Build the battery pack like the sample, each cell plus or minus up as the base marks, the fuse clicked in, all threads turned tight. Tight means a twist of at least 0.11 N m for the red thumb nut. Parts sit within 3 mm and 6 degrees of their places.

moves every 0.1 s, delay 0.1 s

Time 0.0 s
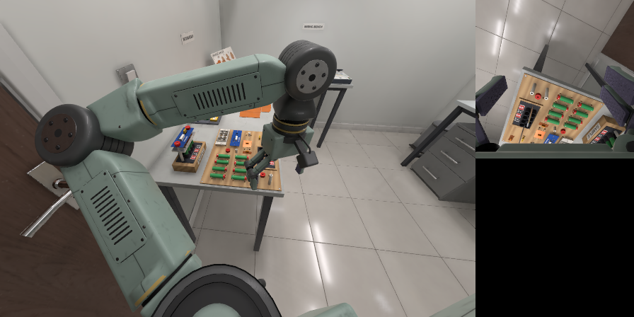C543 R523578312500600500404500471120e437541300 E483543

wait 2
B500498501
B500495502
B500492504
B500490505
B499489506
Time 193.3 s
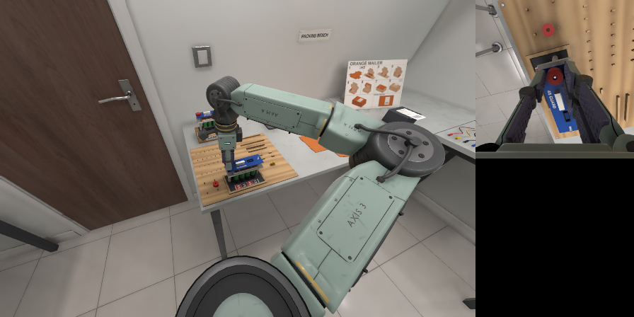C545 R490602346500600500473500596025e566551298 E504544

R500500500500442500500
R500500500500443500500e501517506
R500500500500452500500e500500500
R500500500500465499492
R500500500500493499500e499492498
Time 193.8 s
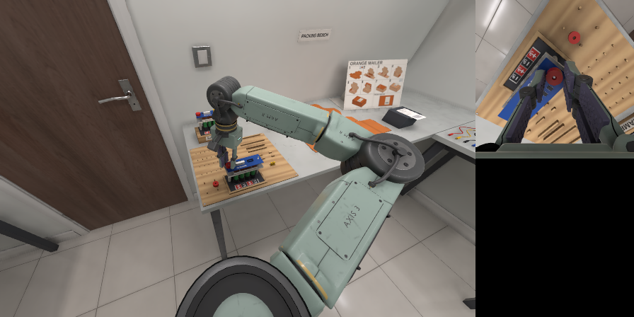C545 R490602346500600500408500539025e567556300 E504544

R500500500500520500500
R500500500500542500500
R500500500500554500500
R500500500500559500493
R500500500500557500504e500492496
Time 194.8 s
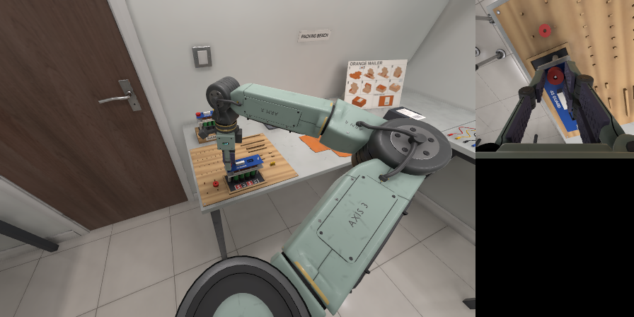C545 R490602346500600500497500600025e566547297 E504544

R500500500500447500500
R500500500500441500500
R500500501500443500500
R500500500500452500500e500506502
R500500500500466499493e499493498
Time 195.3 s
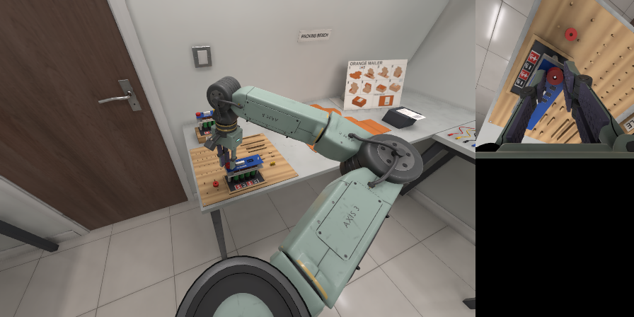C545 R490602346500600500416500554024e567557300 E504544

R500500500500493499500
R500500500500521500500
R500500500500542501493
R500500500500554500500e498477491
R500500500500558500500
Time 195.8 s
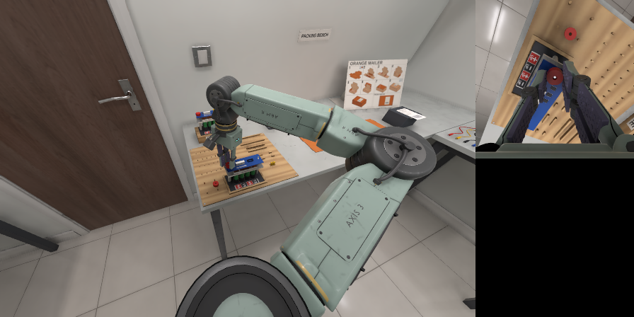C545 R490602346500600500430500572021e566552299 E504544

R500500500500557500500e499493497
R500500500500549500500
R500500500500537500500
R500500500500521500500
hold
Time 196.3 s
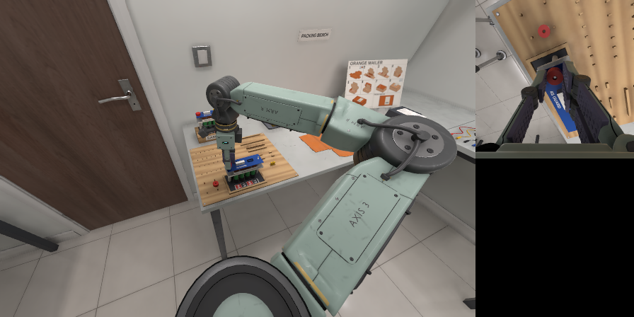C545 R490602346500600500508500600021e565545296 E504544

hold
hold
R500500500500486500510
R500500499500470500503
R500500500500456500500
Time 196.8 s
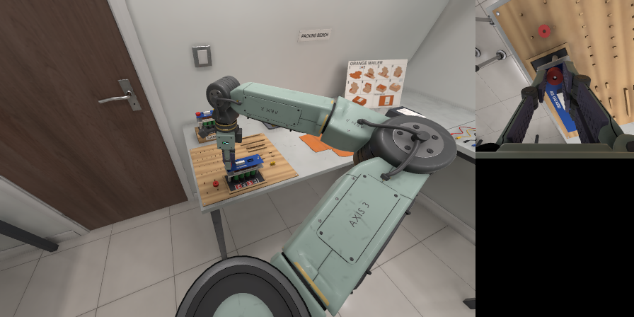C545 R490602346500600500497500600021e565545296 E504544

R500500500500447500500
R500500500500441500500
R501500500500444500500
R500500500500452500500
R500500500500465500493e500497499
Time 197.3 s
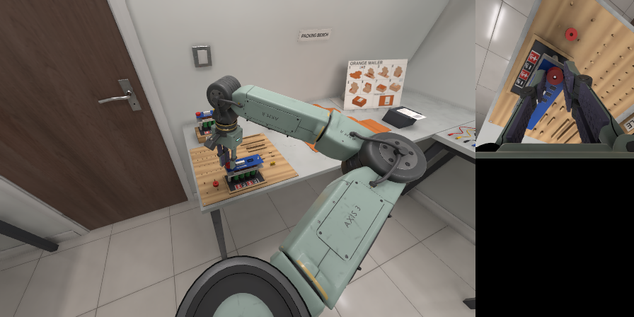C545 R490602346500600500412500548024e567558300 E504544

R500500500500493500500
R500500500500521500500e499481493
R500500500500543500493
R500500500500553500500
R500500500500558500500e498487495
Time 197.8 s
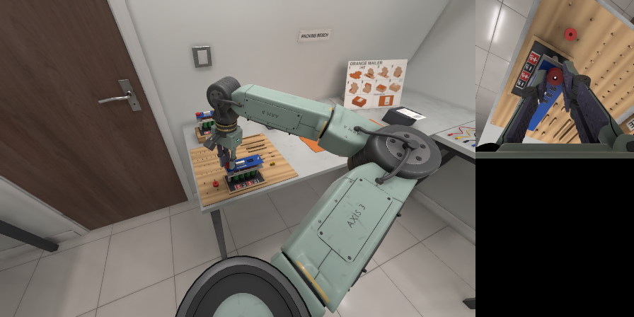C545 R490602346500600500430500571021e566551298 E504544

R500500500500557500500e499496499
R500500500500548500500
R500500500500534500510e499498500
R501500500500508499504
R500500500500480500500
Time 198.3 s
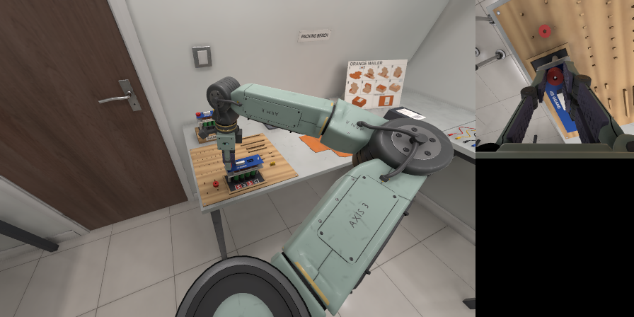C545 R490602346500600500504500600025e566547296 E504544

R500500500500459500500
R500500500500446500500
R500500500500442500500
R500500500500443500500
R500500500500451500500e500503501
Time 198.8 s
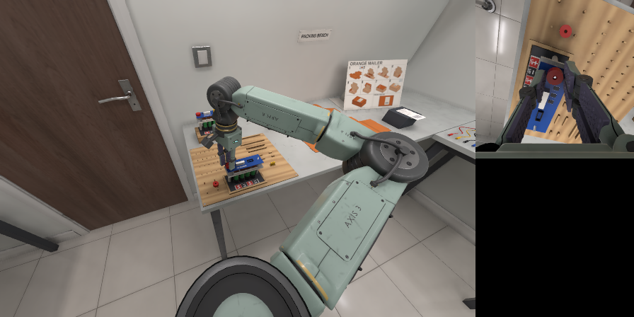C545 R490602346500600500422500562025e567557300 E504544

R500500500500464499492
R500499500500492499500
R500500500500521500500
R500500500500542500500e499482493
R500500500500553500500
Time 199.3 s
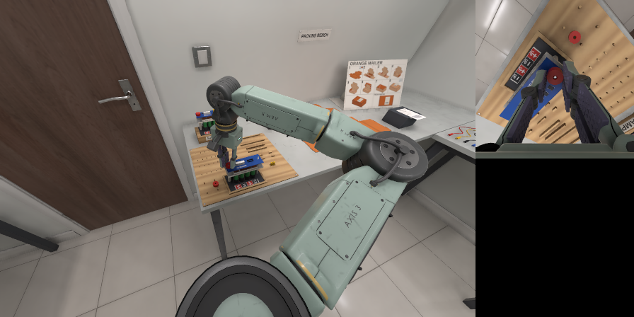C545 R490602346500600500417500556022e566555300 E504544

R500500500500558500493
R500500500500558500504e499490496
R500500500501548500500e500499499
R500500500501536500510
R500500500500508500503
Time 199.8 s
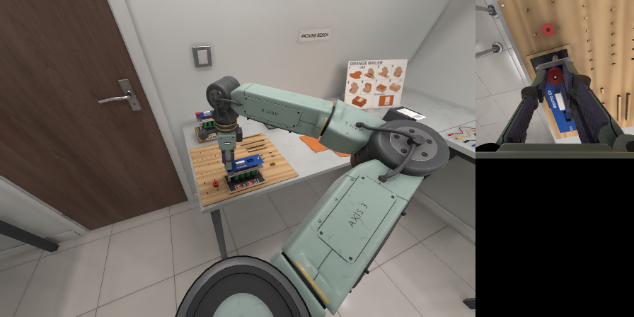C545 R490602346500600500498500600023e566548297 E504544

R500500500500479500500
R500500500500458500500
R500500500500446500500
R500500500500442500500
R500500501500444500500e501516506
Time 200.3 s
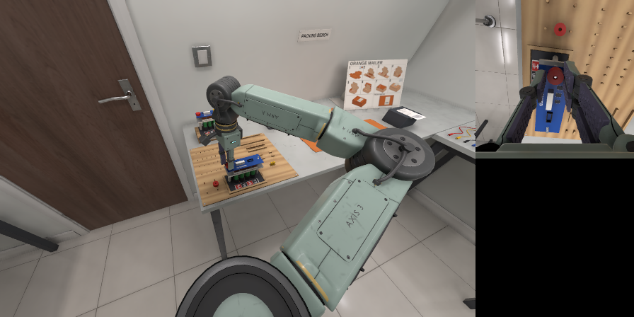C545 R490602346500600500436500577024e567555299 E504544

R500500500500451500500e499500501
R500500500500465500493
R500500500500493500500
R500501500500521500500e499489496
R500500500500542500500
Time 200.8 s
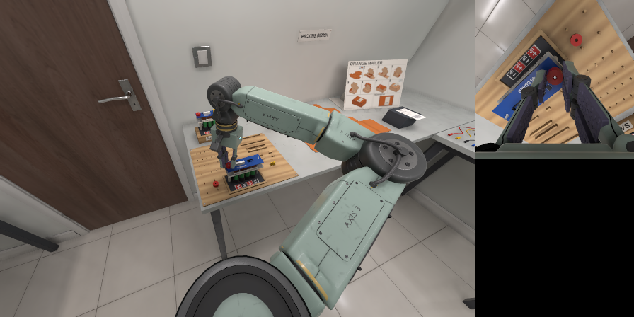C545 R490602346500600500410500543022e567556300 E504544

R500500500500554500493
R500500500500558500500
R500500500500558500500e498493498
R500500500500549499500
R500500500500535500510
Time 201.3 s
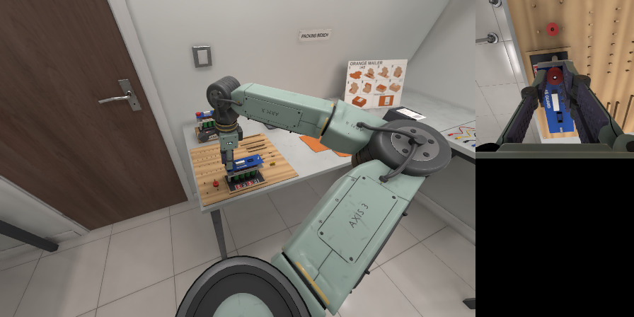C545 R490602346500600500491500600021e566547297 E504544

R500500500500507500503
R501500500500479500500
R500500500500458500500
R500500500500447500500
R500500500500442500500
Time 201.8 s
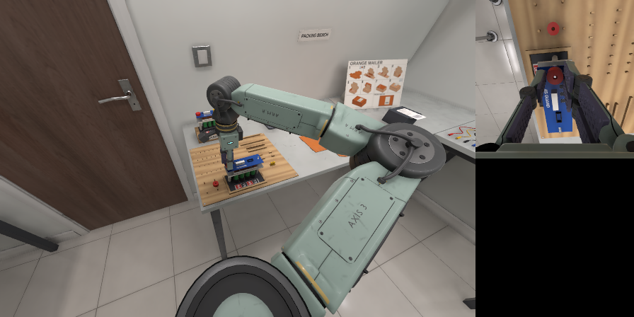C545 R490602346500600501462499593024e566549297 E504544

R500500500500444499500
R500500500500452499500e499507504
R500500500500466500493e499495499
R500500500500492500500
R500500500500520500500
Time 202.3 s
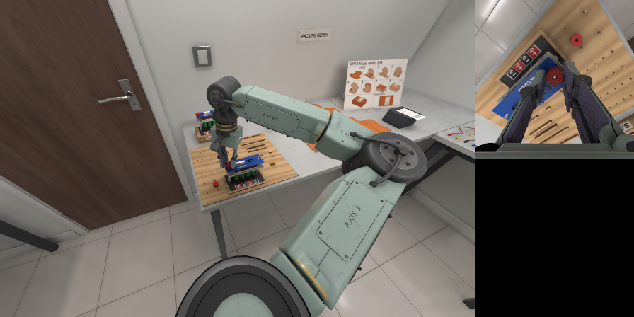C545 R490602346500600500407500537022e567556300 E504544

R500500500500542500500
R500500500500553500493
R500500500500558500500
R500500500500558500500e498491497
R500500500500550500500
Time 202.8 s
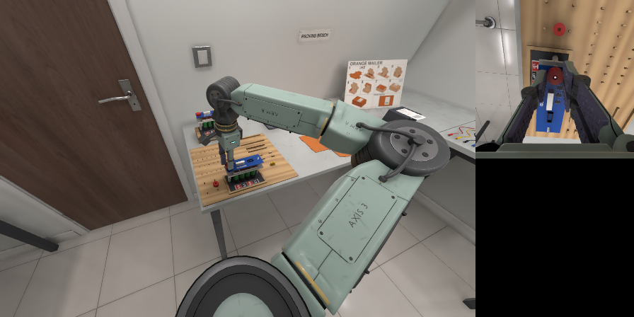C545 R490602346500600500475500597021e566547297 E504544

R500500500500535500510e500501501
R500500500500508500503
R500500500500480500500
R500500500500458500500
R500500500500446500500
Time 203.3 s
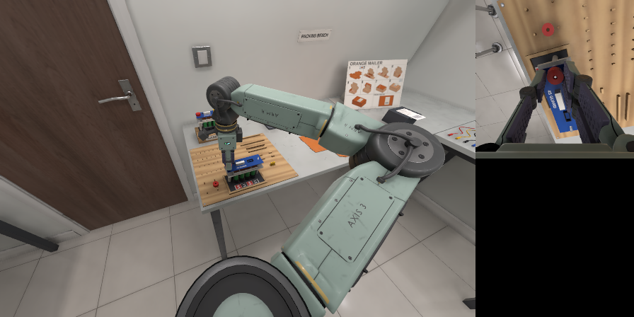C545 R490602346500600500474500597024e566551298 E504544

R500501500500441500500
R500500500500443500500e500513505
R500500500500451500500e500500500
R500500500500463500500
R500500500500479500500
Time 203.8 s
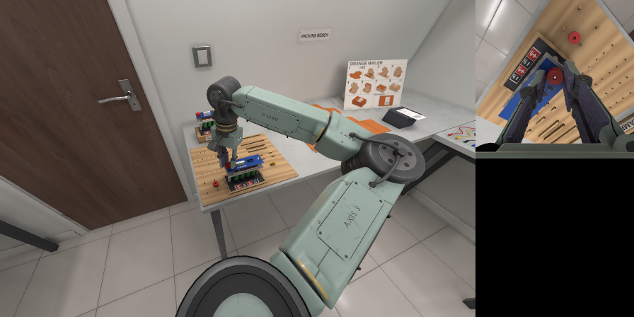C545 R490602346500600500409500542024e567557300 E504544

R500500501500493500500
hold
R500500500
R500500499500502500493
R500500499500514500500
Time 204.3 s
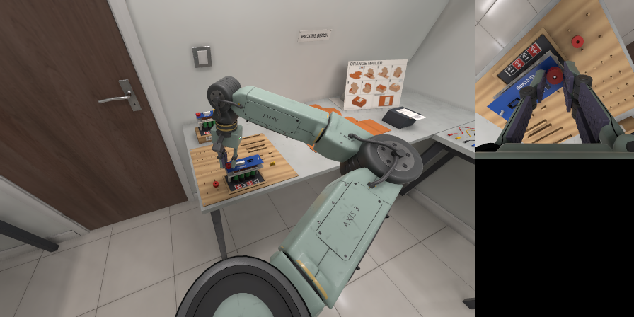C545 R490602346500600500405500531024e567557300 E504544

R500500500500528499500
R500500500500543499493
R500500500500553500500
R500500500500558500500
R500500500500556500500e498486494
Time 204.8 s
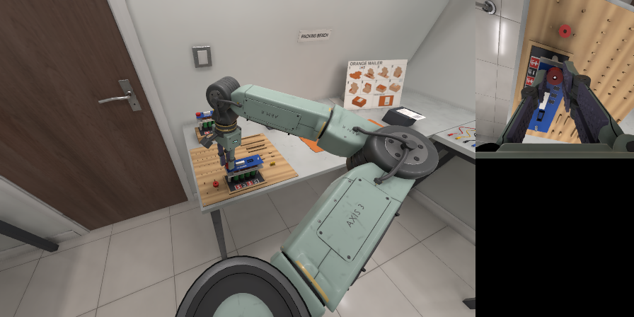C545 R490602346500600500446500584021e566551298 E504544

R500500500500549500500e500496498
R500500500500535500510
R500500500500507500504
R500500500500480500500
R500500500500458500500
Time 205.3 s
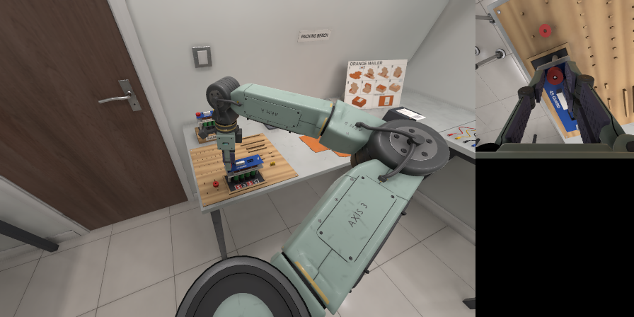C545 R490602346500600500496500600026e566548297 E504544

R500500500500447500500
R500500500500441500500
R500500500500443500500
R500500500500452500500e500501500
R500500500500465500492
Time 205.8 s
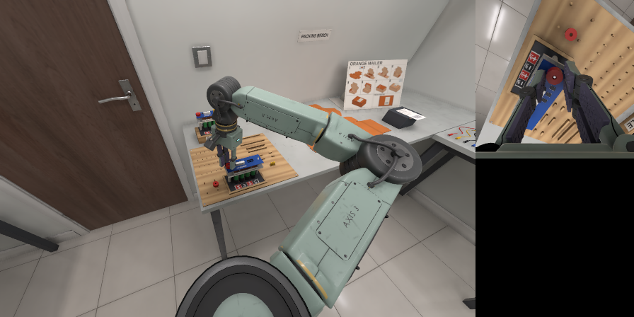C545 R490602346500600500412500548025e567557300 E504544

R501500500500492499500
R500501500500520500500
R500501500500542500500e499482493
R500501500500553500493
R500501500500558500500
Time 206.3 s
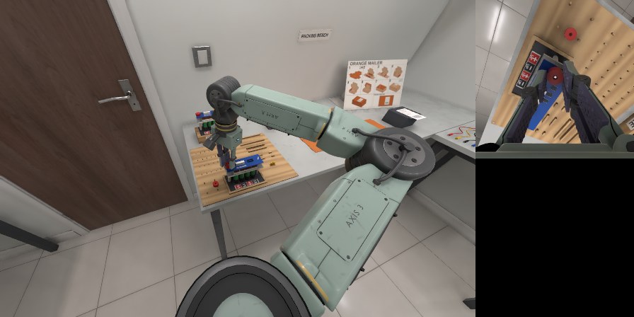C545 R490602346500600500430500572021e566553299 E504544

R500501500500556500500e499492497
R500501500500549500500e500499500
R500501500500536500510
R500501500500508500504
R500500500500479500500
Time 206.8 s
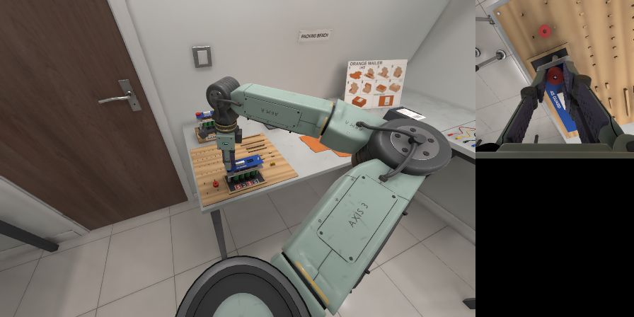C545 R490602346500600500504500600025e566547297 E504544

R500499500500458500500
R500500500500447500500
R500500500500442500500
R500500500500443500500
R500500500500451500500e500506502
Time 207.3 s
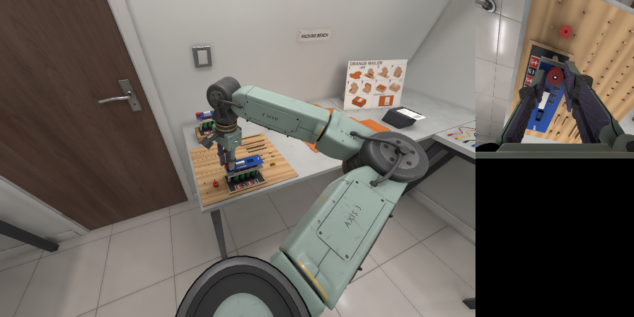C545 R490602346500600500422500562025e567557300 E504544

R500500500500465499492e499493498
R500500500500493499500
R500500500500521500500
R500500500500541500493
R500500500500553500500
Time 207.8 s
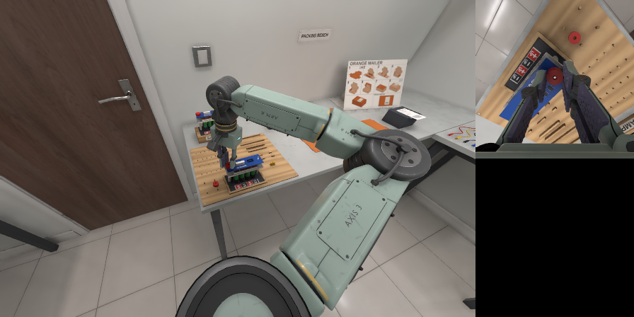C545 R490602346500600500423500564021e566552299 E504544

R500500500500558500500
R500500500500557500500e500492496
R500500500501549500500
R500500500500534500510
R500500500500507500503
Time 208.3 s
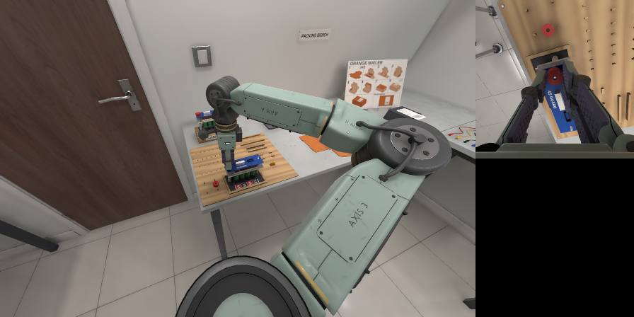C545 R490602346500600500498500600021e565547297 E504544

R500500500500479500500
R500500500501458500500
R500500500500447500500
R500500500500443500500
R500500500500443500500
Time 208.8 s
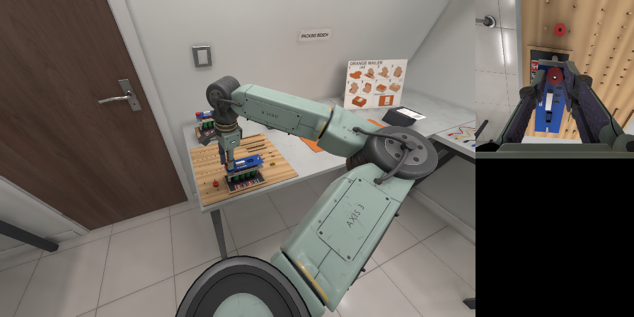C545 R490602346500600500445500583024e566552298 E504544

R500500500500451500500
R500500500500466499493e500496499
R500500500500493499500e499484495
R500500500500520500500
R500500500500542501492
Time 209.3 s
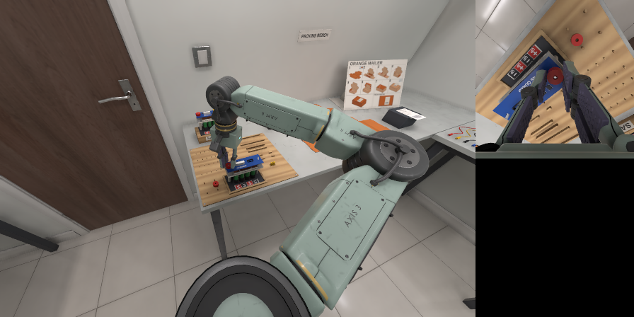C545 R490602346501600500410500544022e566555300 E504544

R500500500500553500500
R500500500500557500500e498484494
R500500500500556500504e499493497
R500500500500540500500
R500500500500523500500
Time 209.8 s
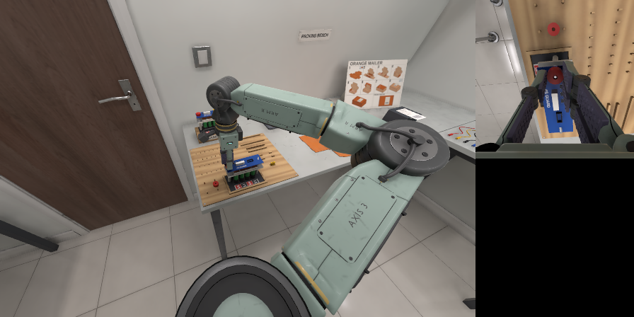C545 R490602346500600500482500598021e566548297 E504544

R500500500500513500500
R500500500500499500500
hold
hold
hold
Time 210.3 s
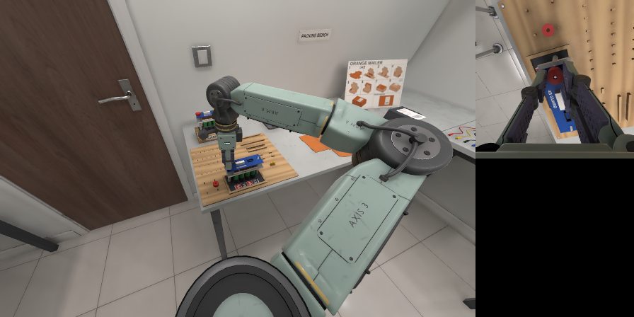C545 R490602346500600500492500600021e566547297 E504544

hold
R500500500500499500510
R500500500500499500504
hold
R500500500500491500500
R500500500500479500500
R500500501501466500500
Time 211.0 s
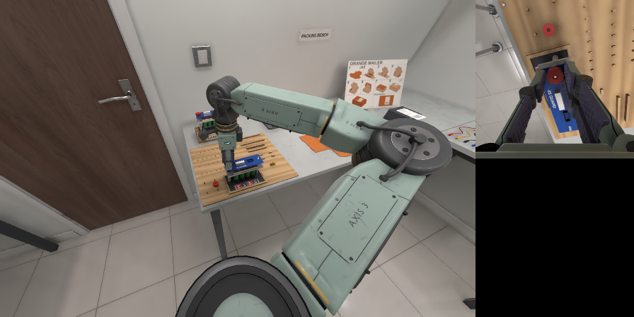C545 R490602346500600500486500599025e566547297 E504544

R500500501501457500500
R500500500500460500500
R500500500500467500500
R500500500500480500500
R500500500500492500487
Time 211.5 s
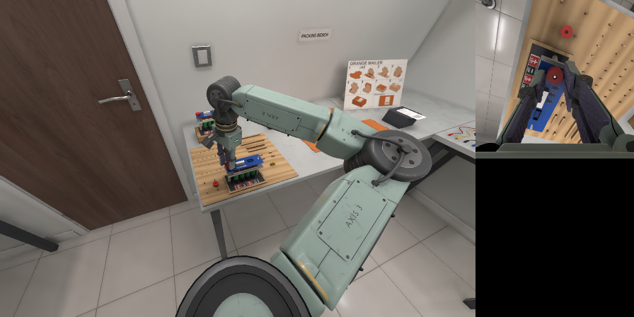C545 R490602346500600501426499568025e567555299 E504544

R500500500
hold
R500500500
hold
hold
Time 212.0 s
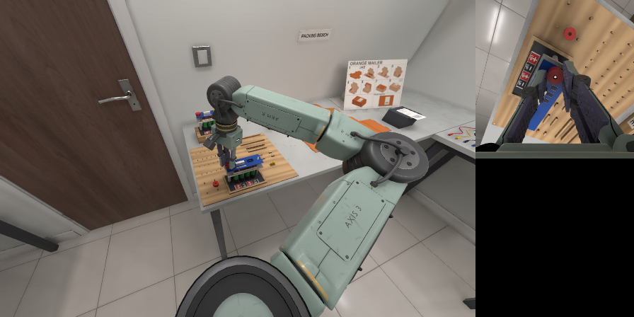C545 R490602346500600500424499565021e567555299 E504544

hold
R500500500500504500500
R500500500500509500500
R500500500500512500500
R500500500500512500500
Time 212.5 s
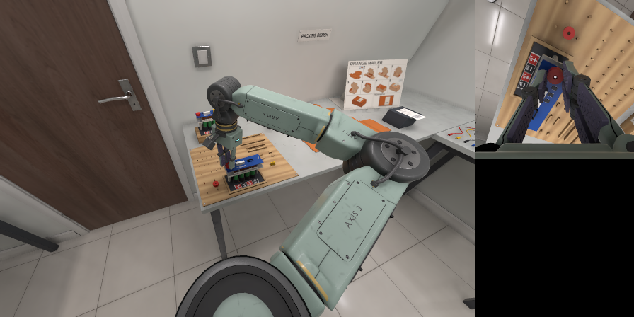C545 R490602346500600501428499570021e567555299 E504544

R500500500500509500500
hold
hold
R500500500500500500510
R500500500500500500506
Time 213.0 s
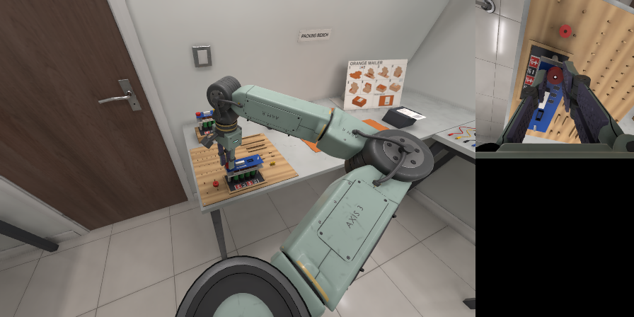C545 R490602346500600501437499577021e567554299 E504544

hold
hold
hold
R499496500500499500500
R498491500500496500505
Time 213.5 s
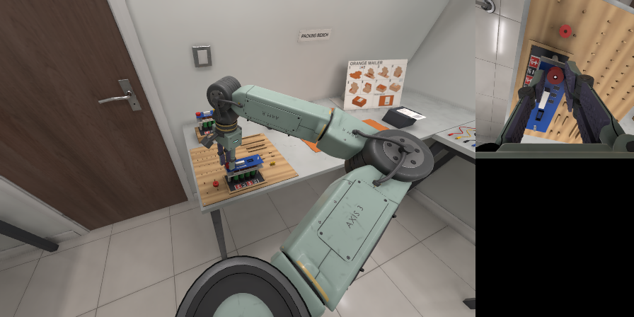C545 R490602346500600501437499577027e567554299 E504544

R496490499500489500500
R493492498500481499500
R490495497500476499500
R489496496500474500500
R489497496499473500500
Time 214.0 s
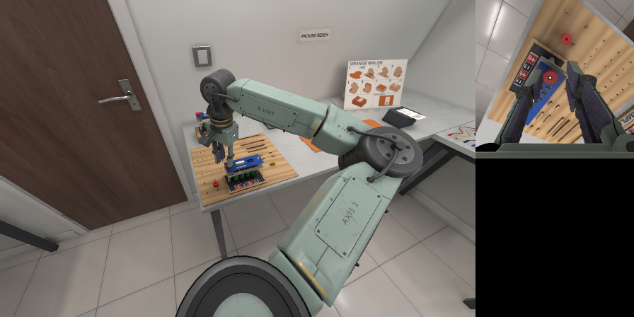C545 R487598345500600501416500555032e565554301 E504544

R489497497499472500500e493499507
R489497497500472500500e493489502
R489498496500472500500e494492503
R489502496500473500500
R489507497500472500500
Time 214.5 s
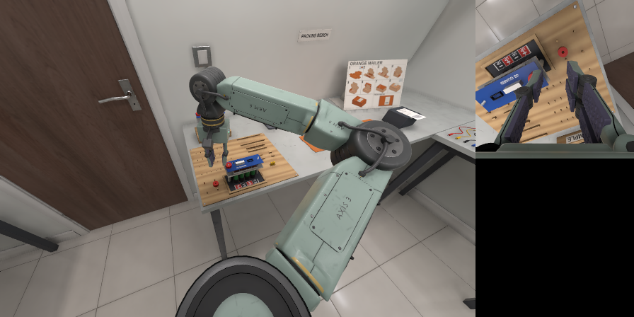C545 R481596343500600500400500507032e561552304 E504544

R490516497500476500500
R492524497500481500500
R495534498500488500500
R498539500500495500500
R500534500
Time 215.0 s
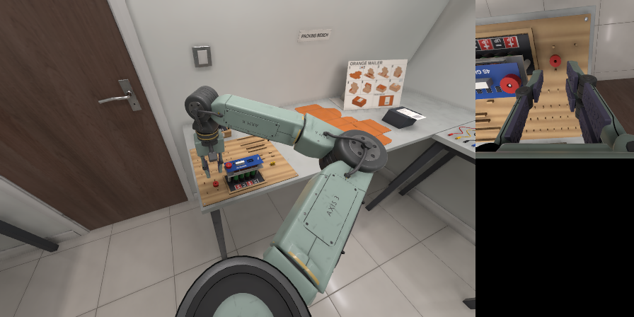C545 R477609341500600500404500473032e560561309 E504544

R500523500
R500513500
R500506500
R501503500
hold
